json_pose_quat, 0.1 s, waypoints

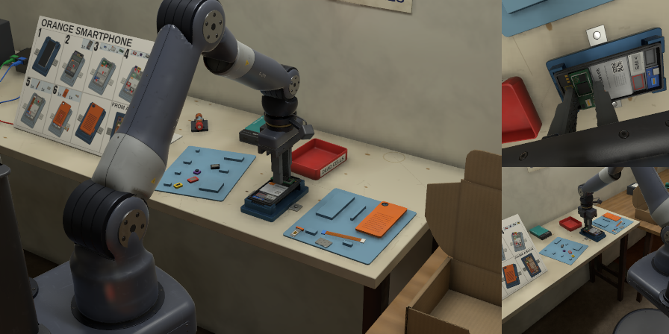R 572 95 52, 1 0 -100, -98 -20 -1, 22. Camera -561 -1029 963, 59 64 -49, 72 -69 -4
{"arm": {"position": [0.572, 0.095, 0.052], "rotation": [0.001, -0.773, 0.634, -0.003], "gripper": 0.022}}

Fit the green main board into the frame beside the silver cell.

{"arm": {"position": [0.572, 0.095, 0.049], "gripper": 0.020}}
